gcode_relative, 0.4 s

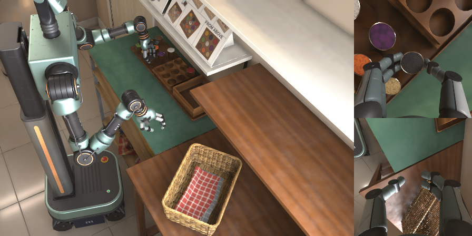R 428 -248 173, 43 7 -90, 90 0 43, 33, tips 0 -26 145, 12 25 147, -12 25 146. L 508 378 44, 19 -11 -98, -51 -86 0, 38, tips 0 28 145, 12 -28 146, -12 -27 146. Base. Camera 247 -1308 1484, 16 63 -76, 97 -22 3

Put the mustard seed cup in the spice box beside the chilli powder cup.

T1 G91 G1 X0.0 Y0.0 Z0.0 A0.0 B0.0 C0.0 S33.5
T2 G91 G1 X4.4 Y-1.6 Z26.6 A0.0 B0.0 C0.0 S23.5
